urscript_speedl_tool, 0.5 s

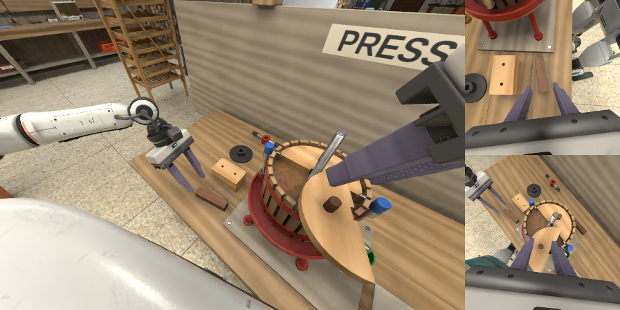R 160 161 116, -2 93 36, 100 0 6, 44. L -124 440 291, 36 92 -19, -47 0 -88, 54. Base. Camera 529, 0 73 68, 100 0 0

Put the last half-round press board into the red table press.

speedl(in_tool([-0.038, -0.008, -0.013, -0.11, -0.19, 0.34]), a=5) # right
rq_move(167) # right
speedl(in_tool([0.000, 0.000, 0.000, 0.00, 0.00, 0.00]), a=5) # left
rq_move(148) # left
set_base([0.000, 0.000, 0.000])
